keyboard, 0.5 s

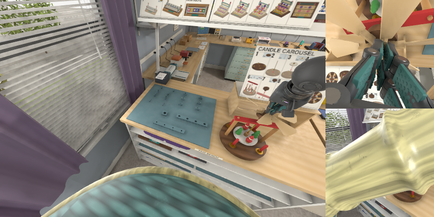R 472 352 341, 35 88 33, -70 1 71, 4. Camera 660, 0 72 69, 100 0 0

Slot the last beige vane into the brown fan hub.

> f11 w1 k1 e1 x4
